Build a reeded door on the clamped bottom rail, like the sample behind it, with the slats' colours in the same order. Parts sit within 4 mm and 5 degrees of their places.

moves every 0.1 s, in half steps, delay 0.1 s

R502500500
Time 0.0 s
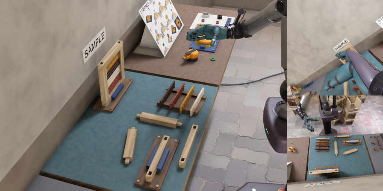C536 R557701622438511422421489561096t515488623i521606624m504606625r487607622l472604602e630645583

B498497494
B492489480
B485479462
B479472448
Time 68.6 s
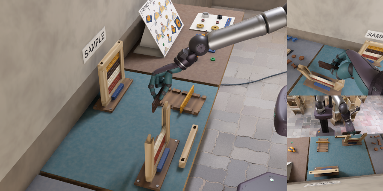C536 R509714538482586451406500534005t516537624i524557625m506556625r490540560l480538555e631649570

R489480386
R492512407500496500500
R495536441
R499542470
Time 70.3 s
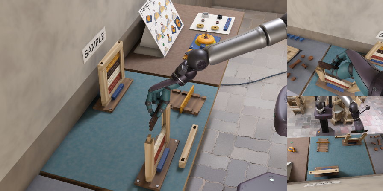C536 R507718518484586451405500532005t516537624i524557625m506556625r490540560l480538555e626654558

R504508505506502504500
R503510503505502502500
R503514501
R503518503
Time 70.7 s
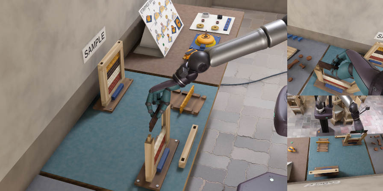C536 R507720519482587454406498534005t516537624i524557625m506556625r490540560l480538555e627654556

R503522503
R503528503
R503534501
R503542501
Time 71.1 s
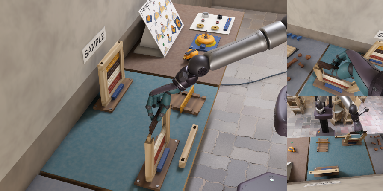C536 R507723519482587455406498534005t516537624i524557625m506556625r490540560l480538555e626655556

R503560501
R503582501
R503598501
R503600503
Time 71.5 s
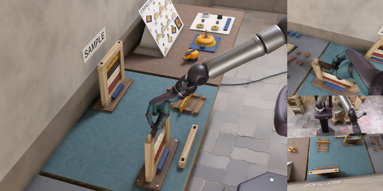C536 R507736519482587455406498534005t516537624i524557625m506556625r490540560l480538555e622658554

R503578503
R503552503
hold
hold
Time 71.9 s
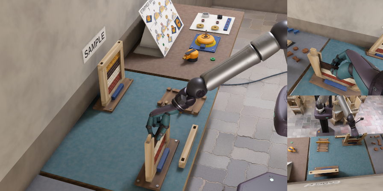C536 R507747519482587455406498534005t516537624i524557625m506556625r490540560l480538555e619660553

R503502501
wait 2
R503496501t501514495i499494498m499492496l500500499
Rt500505499i500498500m500497499l499500500
Rt500499500i500501500m500501500l500500501
R503496501t500497500i500503500m500503500l501500500
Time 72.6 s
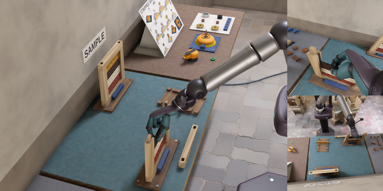C536 R507747519482587455406498534006t516536624i524557625m506557626r490540560l479538554e619661553

Rt500495500i500505500m500505500l501500500
Ri500504500
Rt500498500m500504500r500500502l500500501
Rt500499500l500500502
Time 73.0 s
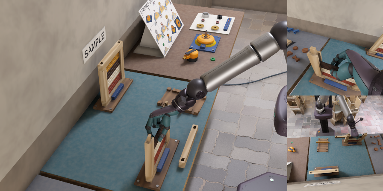C536 R507747519482587455406498534016t515531624i524562625m507562626r490540560l479538555e619661553

R503482501t500493500i500508500m500508499
R503452501r500500502l500500502
R505418506m500505500r500500502
R509390516498500501500r500500502
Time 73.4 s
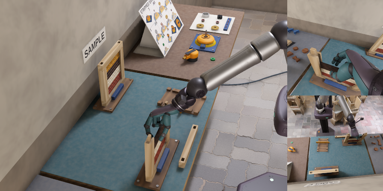C536 R507743519482587455406498534029t515525624i524569625m507569625r490540562l479538557e621659554

R517382536498502501500r500500502l500501501
R525388563i499500500r500500502
R536414591497502499500r500500502l500501501
R545444611497502499500l500501501
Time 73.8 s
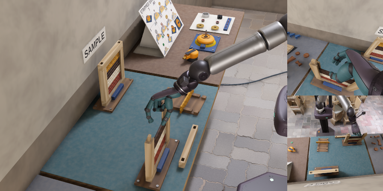C536 R509727523481587454406497534031t515524624i524570625m507570625r490540565l478538558e627654558

R551472624
R553494630498502501500
R552510632498502501500
R551522630
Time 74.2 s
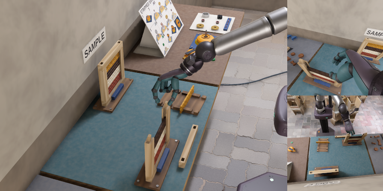C536 R516721542481586453407498536031t515524624i523570625m506570625r490540566l478539559e635647571

R553528630497502499500
R552534628
R552538628
R552542626498502501500
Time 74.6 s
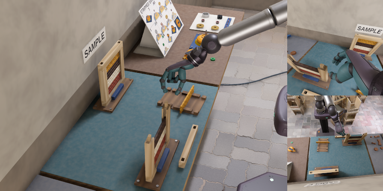C536 R524725563480585452407499537031t515524624i523570625m506570625r490540566l478539559e641645582

R550544627e512498541
R552548626498502501500
R551550624
R551554624498502501500
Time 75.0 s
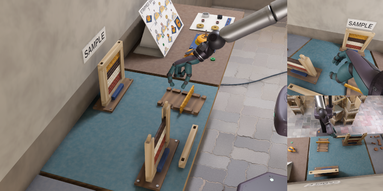C536 R532732584479585451407499538031t515524624i523570625m506570625r490540566l478539559e643644589

R547558621
R548564619498502501500
R545574611499502498500
R543586602499502498500
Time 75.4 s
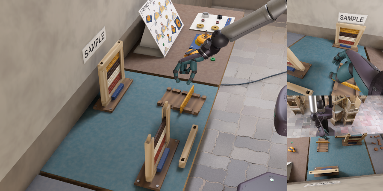C536 R539742603479584451408499539031t515524624i523570625m506570625r490540566l478539559e641645597

R533598582
R524606557498502501500
R515600533
R509582516
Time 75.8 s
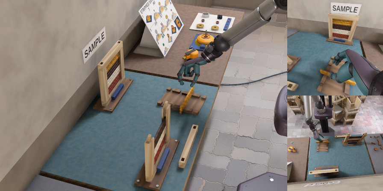C536 R545759618479584450408500540031t515524624i523570625m506570625r490540566l478539559e632652611

R507556506
R504530500
hold
hold
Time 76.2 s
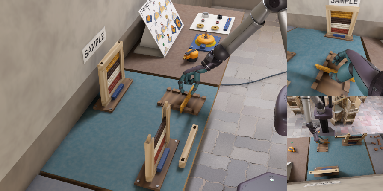C536 R546768620478584450408500540031t515524624i523570625m506570625r490540566l478539559e629655615

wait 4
R501498497
hold
hold
hold
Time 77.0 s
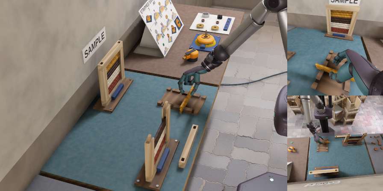C536 R545769620478584450408500540031t515524624i523570625m506570625r490540566l478539559e629655615

hold
R495518489t500505500i500495500m500495500
R490536478500502500500
R487546473i500495500m500495500
R490542474t500504500i500495500m500495500
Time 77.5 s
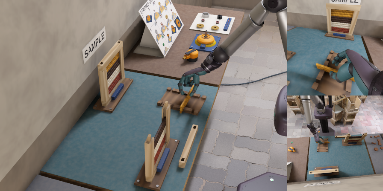C536 R544772617478584450409500540022t515528624i523566625m506566625r490540566l478539559e626657617

R493528481t500504500i500495500m500495500
R497518488i500495500m500494500
Rt499504500i500495500m500494500
Rt499504500i500496500
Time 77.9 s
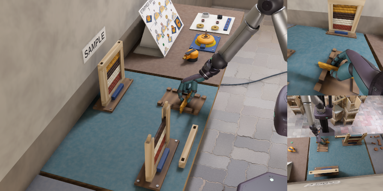C536 R543777615478584450409500541012t516532624i523560625m506559626r490540566l478539559e622659618

Rt500504500
Rt500503499i500498499m500497499
Rt501510497i499494498m499493497r500501498l501500499
Rt502517493i498491496m499490495r500500497l501500497
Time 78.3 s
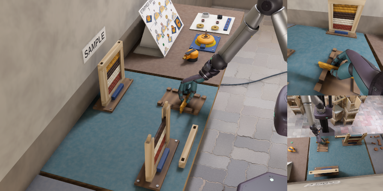C536 R543777614478584450409500541007t515535624i524557625m507557626r490540565l478539559e622659618

R502500499500500500500t502515494i499493497m499492495
Rt502515495i499493498m500492496r500500497l501500498
Rl501498497
Rl500497497
